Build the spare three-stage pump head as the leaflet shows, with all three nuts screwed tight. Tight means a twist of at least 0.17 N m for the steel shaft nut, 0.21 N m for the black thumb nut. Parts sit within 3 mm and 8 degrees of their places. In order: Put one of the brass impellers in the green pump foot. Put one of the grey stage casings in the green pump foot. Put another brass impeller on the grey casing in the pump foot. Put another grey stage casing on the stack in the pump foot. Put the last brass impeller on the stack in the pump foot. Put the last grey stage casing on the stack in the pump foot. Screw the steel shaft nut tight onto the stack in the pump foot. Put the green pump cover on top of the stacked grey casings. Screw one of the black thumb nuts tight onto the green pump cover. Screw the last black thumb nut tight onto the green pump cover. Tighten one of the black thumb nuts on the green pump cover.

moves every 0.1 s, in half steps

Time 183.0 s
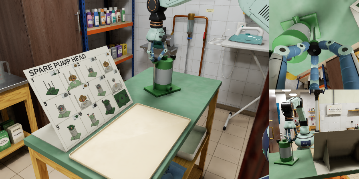C524 R525569516500600500405500531024t500481646i518509646m484511646e584488455

R500500502500618500500
R498500502500616500500
R500500502500618498500
R500500502500618498500
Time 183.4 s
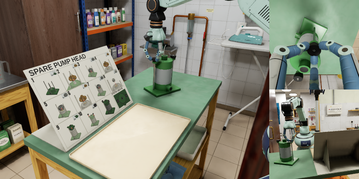C524 R525569516501600500465501594024t500481646i518509646m483510646e584488456

R500500502502616500500
R500500502502616500500
R500500502500620500500
R500500502500616500500
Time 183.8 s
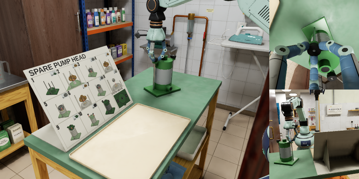C524 R525569516500600499552501586024t500481646i517510646m482510647e584488456

R502500502502616498500
R502500500502616498500
R500500500500616500500i484493493m516490491
R500500500500618500500
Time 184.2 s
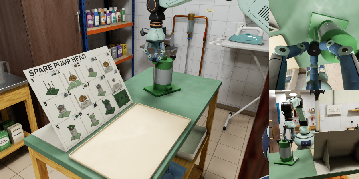C524 R525570516500600500597500525024t500481646i517510646m482510647e584488456

R500500500500618500500
R500500500502610500500
R500500500500566498500
R500500500500524498500
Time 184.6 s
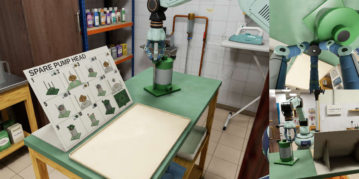C524 R525569516500600500583500444024t500481646i517510646m483510647e584488456

R500500500500504500500t500511495i486494494m514491493
Rt500509496i488495495m511492494
Rt500507497i491496496m508494496
R500500500500498500500t500503499i497499499m503498499
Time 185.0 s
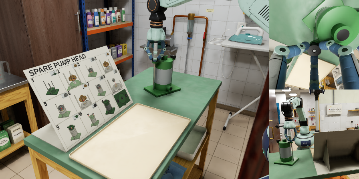C524 R525569516500600500582500443024t500481646i518510646m482511647e584488455

R500498500500494500500t500499500i501500500m499500500
R500498500500486500500t500497500i503501500m498501500
R500498500500472500500t500495500i504502500m496502500
R500498500500436500500
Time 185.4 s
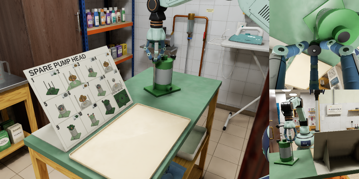C524 R525569516500600500588500453030t500477647i520511647m480512647e584488455

R500500500500400500500
R500502500500386500500
R500500500500384500500t500499500
R500500500498384500500
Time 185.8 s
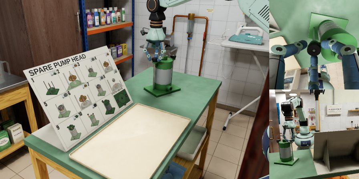C524 R525569516500600500595500532035t500475647i522512647m478513647e584488455

R500500500498384502500
R500500500500382502500
R500498500500384500500
R500500500500384500500
